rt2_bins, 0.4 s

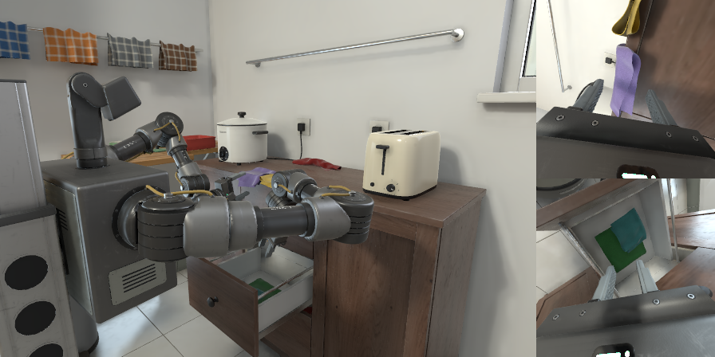R 512 -105 611, 15 44 -89, 26 85 47, 36. L 636 114 776, 98 -5 20, 20 -1 -98, 74. Base. Camera -224 -755 1080, 74 64 -23, 65 -76 -1

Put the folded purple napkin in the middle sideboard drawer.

0 128 128 128 128 128 128 170 140 125 131 128 119 121 83 128 128 128
